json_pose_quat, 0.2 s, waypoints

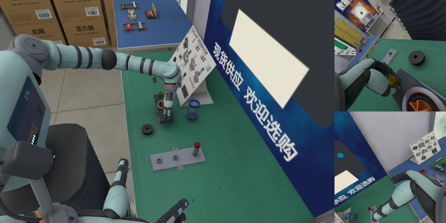R 363 -303 528, 44 75 -48, 71 -63 -33, 81, tips 13 -10 103, 18 89 104, 3 90 105. L 509 208 87, 0 1 -100, 23 97 1, 24, tips 14 -22 104, 20 -59 106, 5 -58 105. Base. Camera 352 -412 801, 17 65 -74, 98 -22 3
{"right": {"position": [0.363, -0.303, 0.528], "rotation": [0.333, -0.816, -0.276, -0.385], "gripper": 0.081, "thumb": [0.013, -0.010, 0.103], "index": [0.018, 0.089, 0.104], "middle": [0.003, 0.090, 0.105]}, "left": {"position": [0.509, 0.208, 0.087], "rotation": [0.002, -0.114, -0.993, -0.004], "gripper": 0.024, "thumb": [0.014, -0.022, 0.104], "index": [0.020, -0.059, 0.106], "middle": [0.005, -0.058, 0.105]}, "base": [0.000, 0.000, 0.000]}

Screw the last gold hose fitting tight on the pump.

{"right": {"rotation": [0.333, -0.816, -0.275, -0.384]}, "left": {"position": [0.508, 0.208, 0.087], "rotation": [0.001, 0.112, -0.994, 0.000], "gripper": 0.030, "thumb": [0.013, -0.019, 0.104], "index": [0.020, -0.062, 0.105], "middle": [0.005, -0.062, 0.105]}}
